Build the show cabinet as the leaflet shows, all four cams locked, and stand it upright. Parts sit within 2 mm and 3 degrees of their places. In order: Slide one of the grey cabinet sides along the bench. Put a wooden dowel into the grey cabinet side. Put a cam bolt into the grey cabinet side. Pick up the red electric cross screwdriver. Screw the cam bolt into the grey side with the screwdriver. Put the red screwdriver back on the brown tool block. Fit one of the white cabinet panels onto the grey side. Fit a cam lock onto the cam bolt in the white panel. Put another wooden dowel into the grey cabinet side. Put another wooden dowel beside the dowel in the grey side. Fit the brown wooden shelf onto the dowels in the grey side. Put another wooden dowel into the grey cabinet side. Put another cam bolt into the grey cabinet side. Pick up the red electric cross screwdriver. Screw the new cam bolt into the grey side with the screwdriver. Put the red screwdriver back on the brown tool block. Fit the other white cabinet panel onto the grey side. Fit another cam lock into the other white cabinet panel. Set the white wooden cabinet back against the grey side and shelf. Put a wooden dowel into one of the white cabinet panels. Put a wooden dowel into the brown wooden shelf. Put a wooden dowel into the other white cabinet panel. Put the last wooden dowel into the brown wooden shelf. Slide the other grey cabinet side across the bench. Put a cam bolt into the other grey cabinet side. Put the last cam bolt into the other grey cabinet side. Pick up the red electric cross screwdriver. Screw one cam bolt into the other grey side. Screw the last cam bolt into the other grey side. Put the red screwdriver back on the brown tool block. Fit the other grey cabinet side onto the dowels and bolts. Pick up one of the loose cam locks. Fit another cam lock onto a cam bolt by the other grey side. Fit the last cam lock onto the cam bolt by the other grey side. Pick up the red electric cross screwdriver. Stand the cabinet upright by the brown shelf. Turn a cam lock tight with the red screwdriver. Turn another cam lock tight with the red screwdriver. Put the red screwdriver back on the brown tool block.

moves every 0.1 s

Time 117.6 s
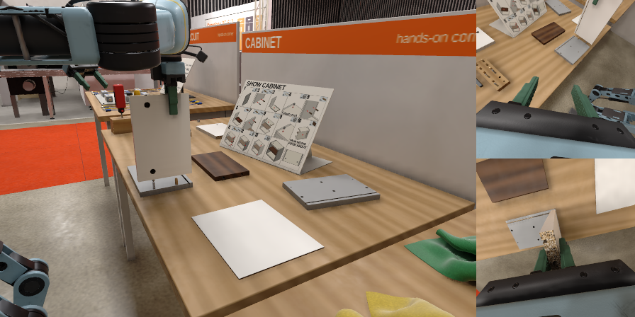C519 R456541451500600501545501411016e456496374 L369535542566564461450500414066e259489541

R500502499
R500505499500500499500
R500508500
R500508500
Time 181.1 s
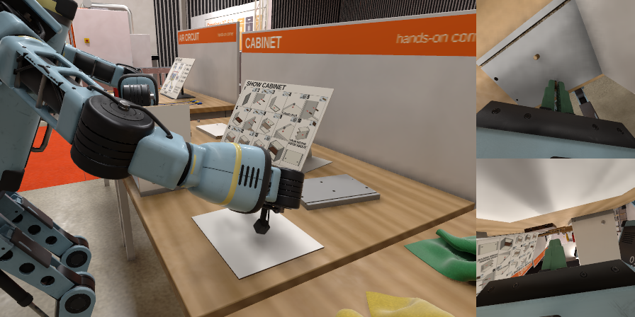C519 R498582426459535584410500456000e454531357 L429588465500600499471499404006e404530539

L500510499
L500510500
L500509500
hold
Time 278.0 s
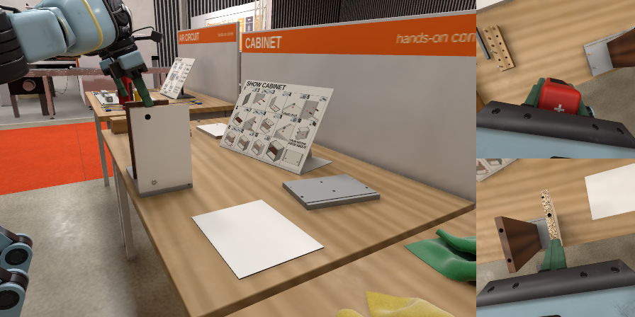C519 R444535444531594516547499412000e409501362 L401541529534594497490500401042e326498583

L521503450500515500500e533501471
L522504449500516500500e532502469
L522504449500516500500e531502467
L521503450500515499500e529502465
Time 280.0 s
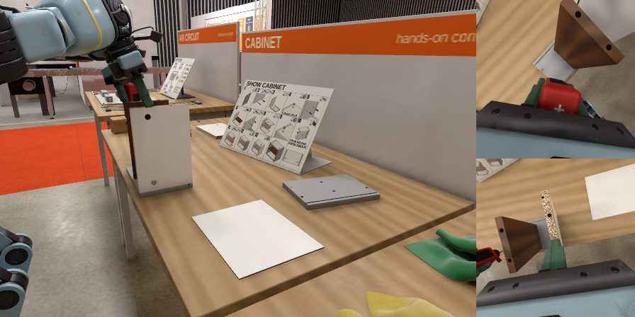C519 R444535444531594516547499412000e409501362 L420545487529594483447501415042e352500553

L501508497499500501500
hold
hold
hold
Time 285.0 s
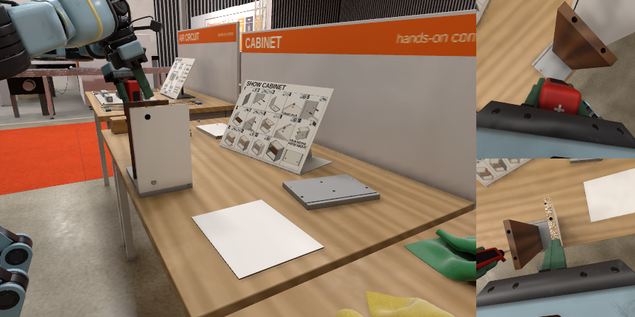C519 R445528444533593517547500412000e409499362 L420543486529594481447499415042e352499553

R532481495510498483500e487496480
R543485493514497476500
R547488492516496473500
R546487492516496473500
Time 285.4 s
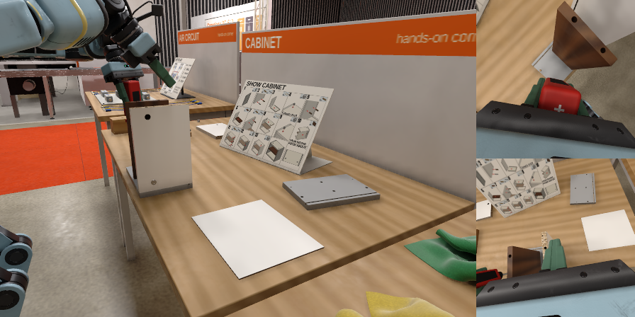C519 R462521441558573535551501414000e403499352 L420543486529594481447499415042e352499553

R538488493513497477500
R526492495509497484500 L500499500
R514496498505498491500
R506499499502500496500
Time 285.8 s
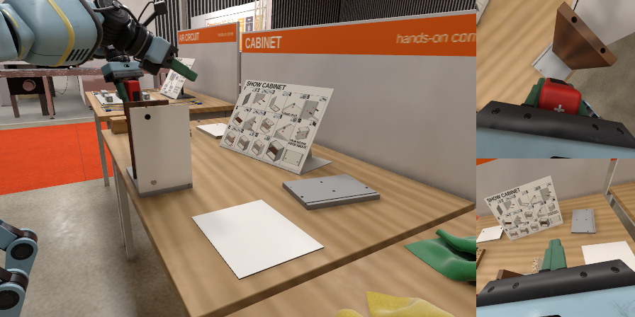C519 R474517439572552547555500416000e398500347 L420543486529594481447499415042e352499552

hold
hold
hold
B500502500
R500500500 B500507500
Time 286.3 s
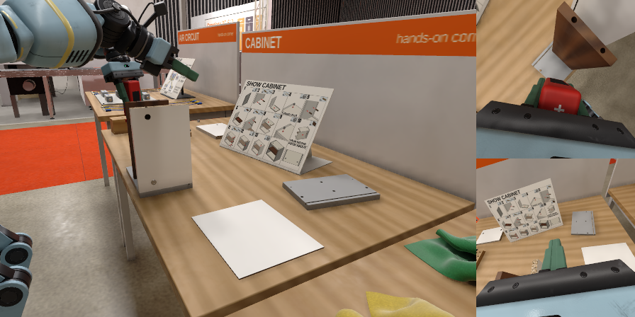C519 R474517439572551547554500416000e397501347 L420543486529594481447499415042e352499553

B501514499
B502520499
B502526499
B502531499
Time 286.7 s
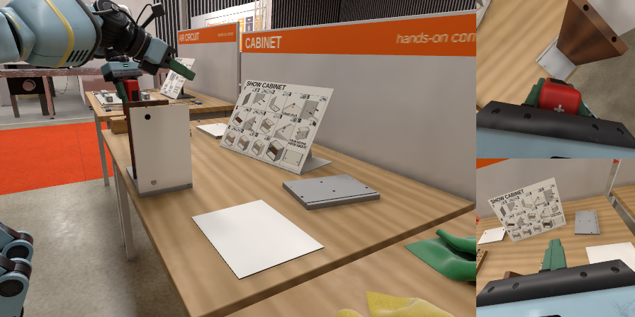C519 R471517446573551547554500416000e394501354 L417543493529594481447499415042e349499560

B502533499
B502534499
B502533499
B502530499
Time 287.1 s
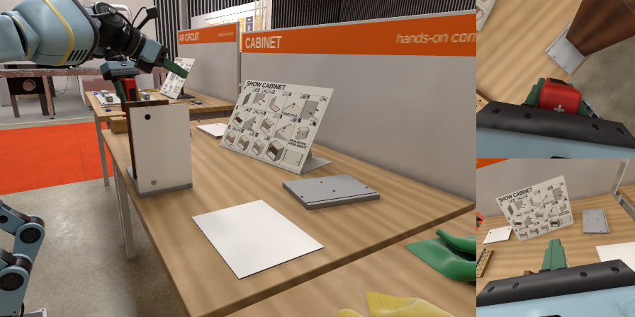C519 R465517458573551546554500416000e388501367 L411543504529594481447499415042e343499573

B502525499
B501520500
B501514500
B500507500
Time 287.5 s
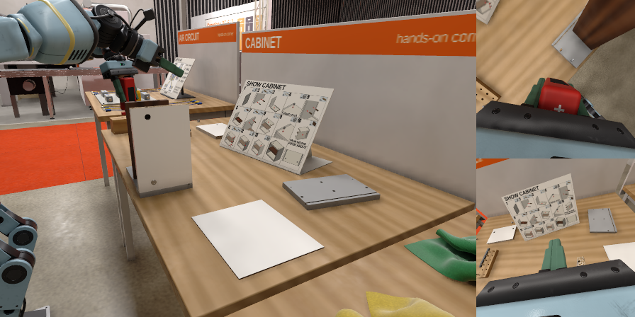C519 R461517467573551546554500416000e384501375 L407543514529594481447499415042e339499581

hold
hold
hold
hold
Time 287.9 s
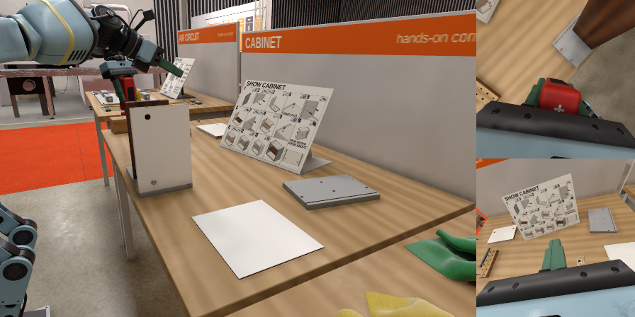C519 R461517467573551546554500416000e383501375 L407543514529594481447499415042e339499581

hold
hold
hold
L497496506500498500500
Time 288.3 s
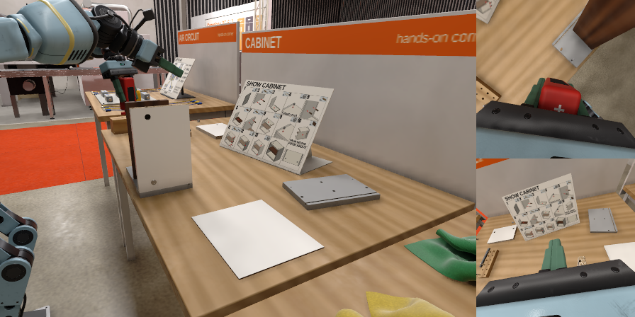C519 R461517467573551546554500416000e383501375 L407543514529594481447499415042e339499581

L494492515500496500500
L489487528499492501500
L484484538499489501500
L481485545499487501500
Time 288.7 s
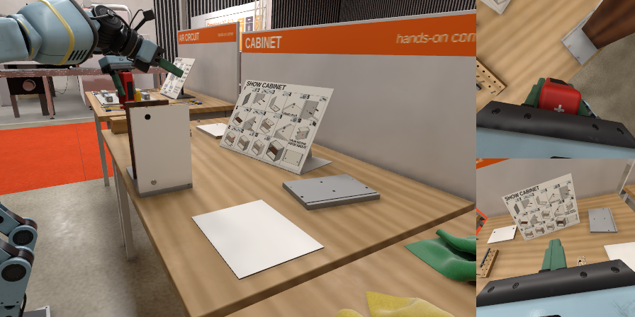C519 R461517467573551546554500416000e383501375 L403539522530594483454498411042e334498590

L480489549499485501500e473494537
L479493551499484501500e470495536
L479495552499485501500e468498534
L479495552499485501500e466499532
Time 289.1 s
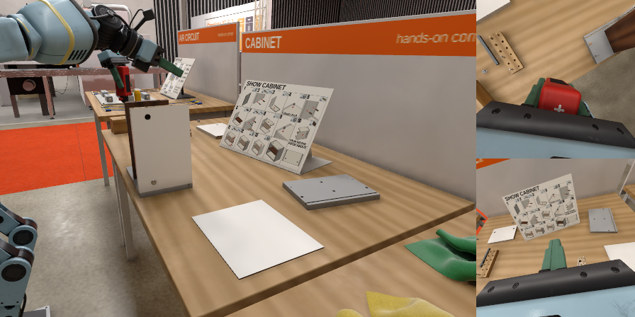C519 R461517467573551546554500416000e383501375 L394535543532594488475497403042e321496606

L479497552499484501500e465499529
L479496552500484501500e463498527
L478496552500484501500e463498524
L478497552501484501500e464499521
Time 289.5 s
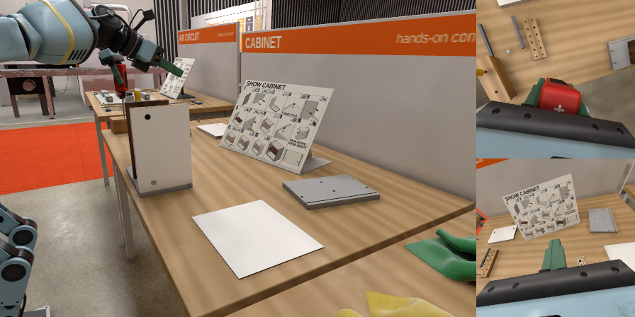C519 R461517467573551546554500416000e383500375 L385534566533594495498495400042e305496617

L479496552501485500500e464499518
L479496552501485500500e463498516
L479497552501484500500e463498514
L479500552501484500500e466499511
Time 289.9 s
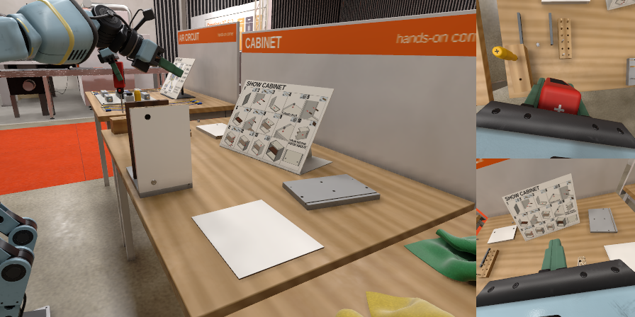C519 R461517467573551546554500416000e383500375 L374533591533594505524497403042e289495624

L479502551502484500500e468501509
L479506549502485500500e470502507
L481509544502487500500e473503505
L486509533501490500500e480502503
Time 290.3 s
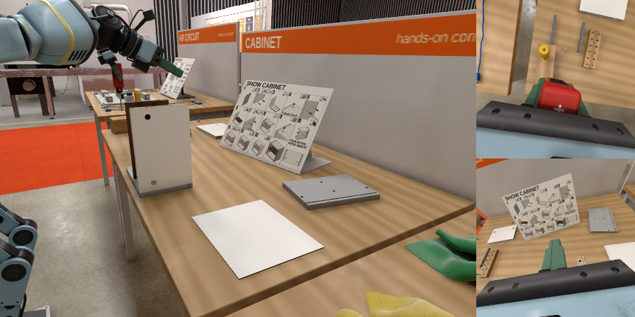C519 R461517467573551546554500416000e383501375 L366535610531594513543499410042e275496627

L492506520501494500500
L496503509501497501500
hold
hold
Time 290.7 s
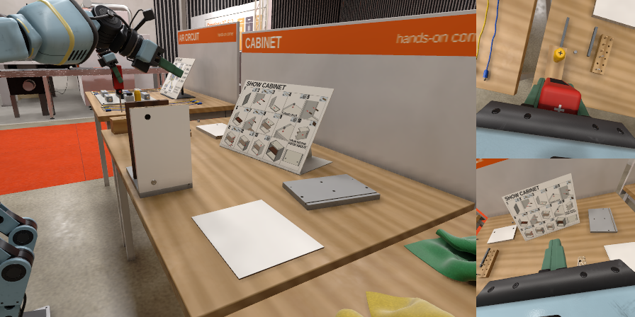C519 R461517467573551546554500416000e383501375 L363537618529594517550500414042e273497627

hold
hold
hold
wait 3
L499505498
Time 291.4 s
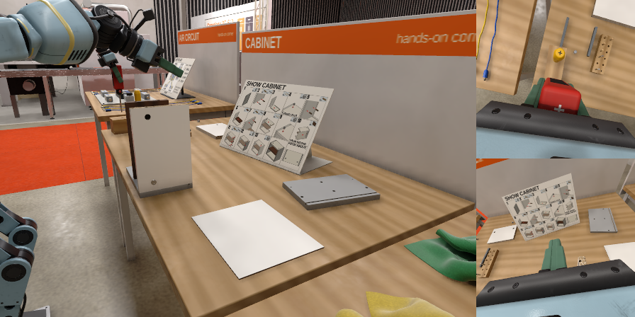C519 R461517467573551546554500416000e383501375 L363537617529594517550500413042e273497627

L499512498500500499500
L500516498
L500518498
L500521498
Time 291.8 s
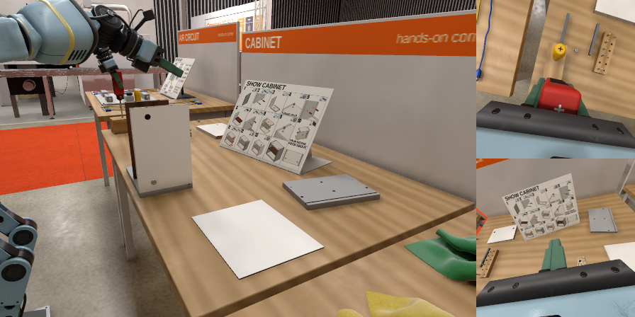C519 R461517467573551546554500416000e383501375 L363545617530594517550500414042e272499627

L500525500
L500528500
L500527500
L500520499
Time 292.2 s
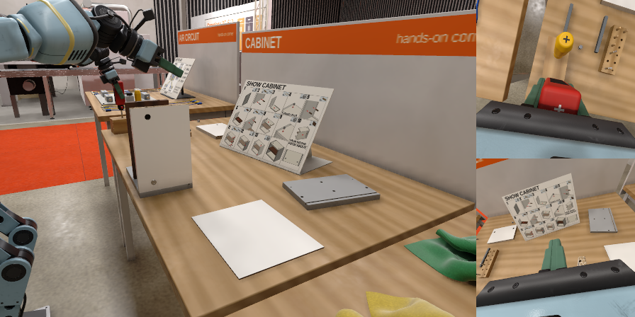C519 R461517468573551546554500416000e383501375 L363557617530594517550500414042e271504627

L500512499
L500506499
hold
hold
hold
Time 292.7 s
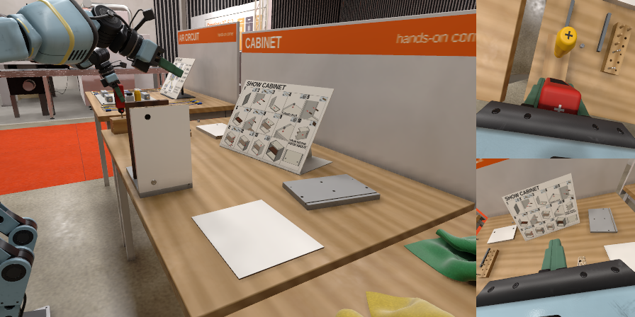C519 R461517468573551546554500416000e383501375 L363559617530594517550500413042e272505627

L500499499500500500524
hold
hold
hold
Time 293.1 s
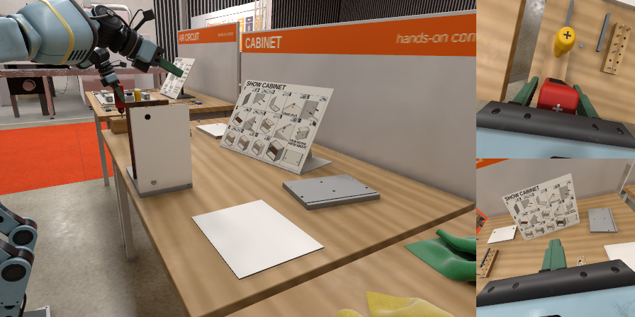C519 R461517467573551546554500416000e383501375 L363559616530594518550500413066e272505627

L498496500
L495488498
L492475496e493488502
L489464494e492483502
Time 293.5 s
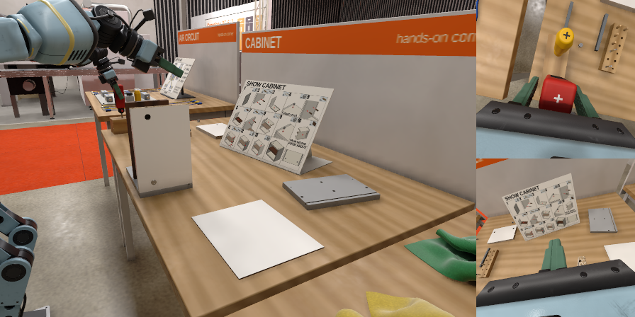C519 R461517467573551546554500416000e383501375 L361554616530594517550500413066e270503627

L488462493
L490470494
L494482497
L497493499
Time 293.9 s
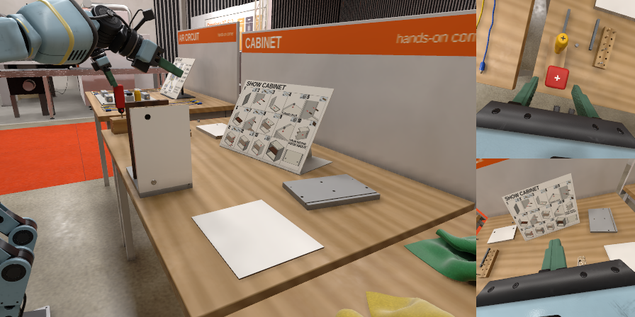C519 R461517467573551546554500416000e383500375 L357541613530594518550500413066e267498628

hold
hold
L504494501500503501500
L510488503501506502500
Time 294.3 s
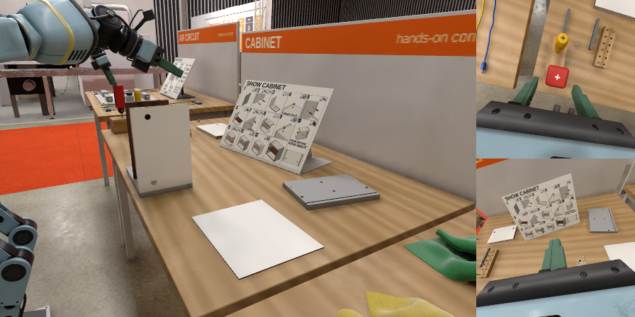C519 R461517467573551546554500416000e383501375 L357540613530594517550500413066e268498628

L518481505503512504500
L525477505504519507500
L531481505505524509500
L535490505505527509500
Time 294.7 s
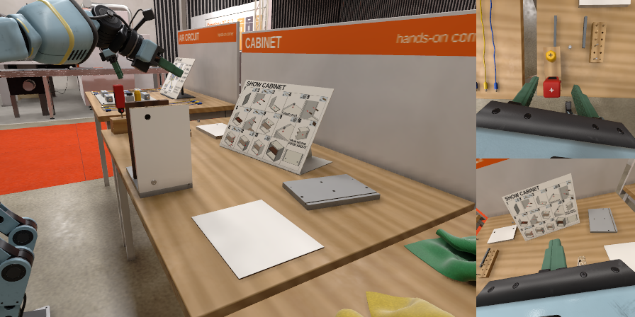C519 R461517467573551546554500416000e383500375 L367531616525596515524508403066e280494626

L536499503504529510500
L535504500504530510500e540493486
L533507497503530509500
L531507494502530508500
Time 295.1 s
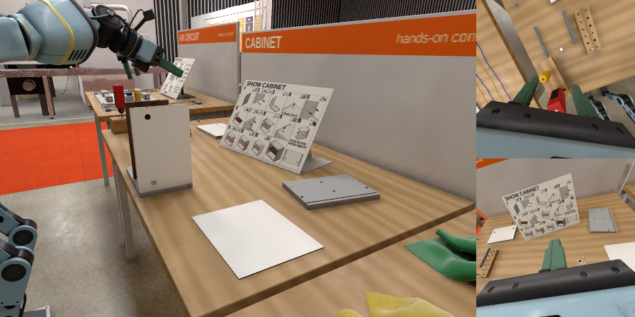C519 R461517467573551546554500416000e383500375 L382532616516598510479513403066e298492621

L529509491501531508500
L528511489501531508500
L525515488500530508500
L522520486499529507500
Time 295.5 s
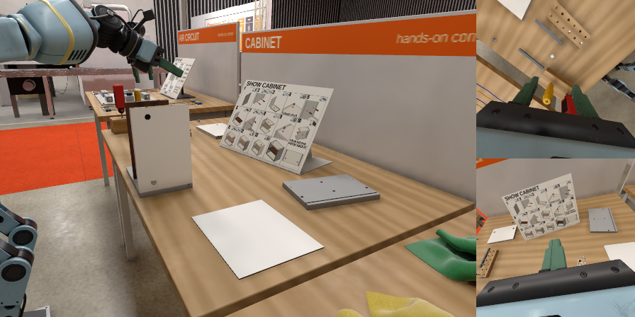C519 R461517467573551546554500416000e383500375 L393536612509600505442509419066e314493611

L518528486498526506500
L515533487498522504500
L510528491499516503500
L506518495500510502500
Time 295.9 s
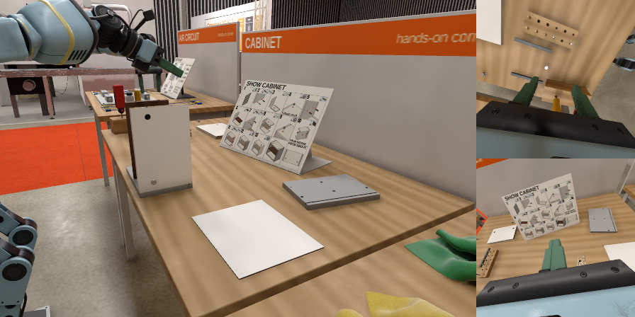C519 R461517467573551546554500416000e383501375 L400548607501600500417501445066e323498603

L502509498500504500500
L500503499
hold
L500499500500500500500
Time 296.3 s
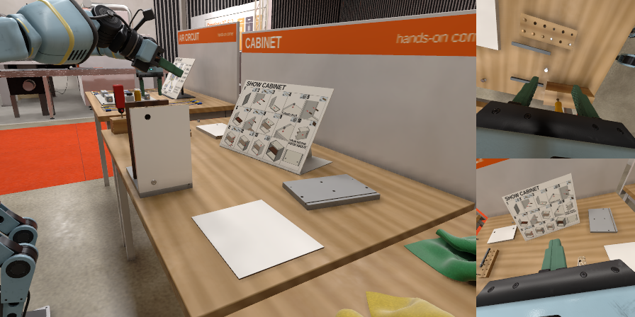C519 R461517467573551546554500416000e383500375 L401552606500600500413500450066e324499602

hold
B504497500
B512492500
L502501500 B521486500
B529480500
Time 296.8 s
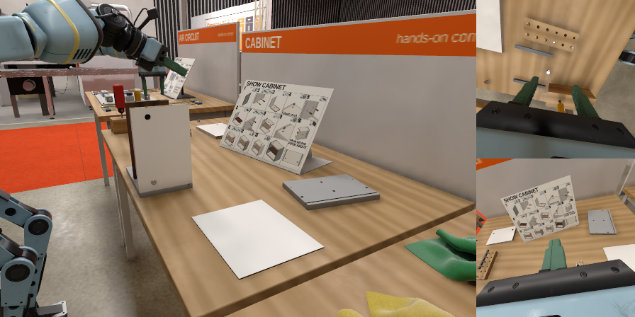C519 R465516467573550546554500416000e389500375 L406551605501600500413500450066e329499602

B537475500
B543472500
B547469500
B551466500
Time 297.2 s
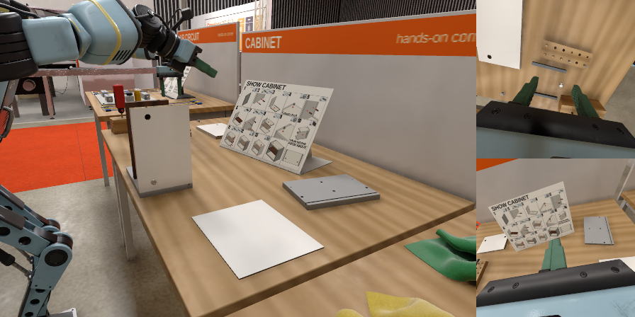C519 R487517465573551546554500416000e410500373 L428552603500600500413500450066e351499600

B553464500
B554464500
B554464500
B552465500
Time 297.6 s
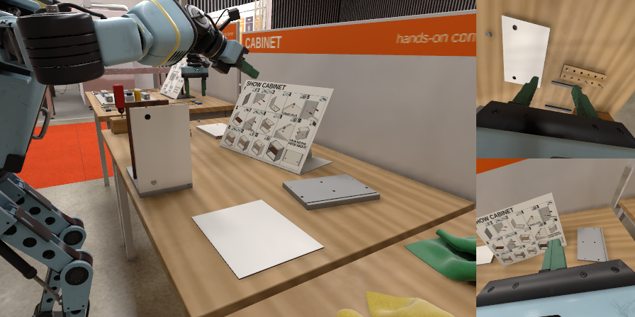C519 R515517462573551546554500416000e438500370 L456552600500600500413500450066e379499597

B549467500
B544471500
B538475500
B531479500
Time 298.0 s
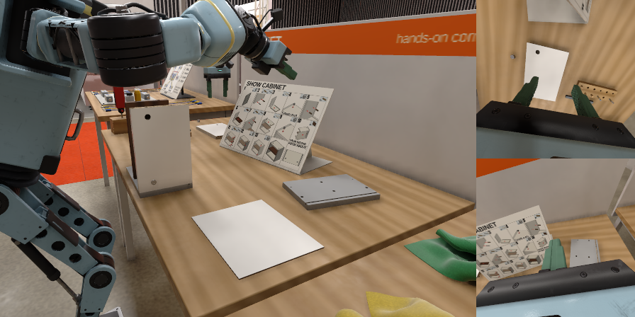C519 R537517460573551546554500416000e461500367 L477552598500600500413500450066e402499595

B524484500
B516489500
B507495500
hold
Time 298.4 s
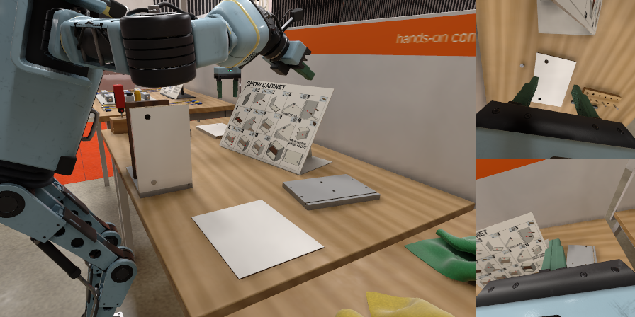C519 R548517459573551546554500416000e470500366 L489552597500600500413500450066e411499594

hold
L499507500500500500540 B500500500
L501518500
L501534501
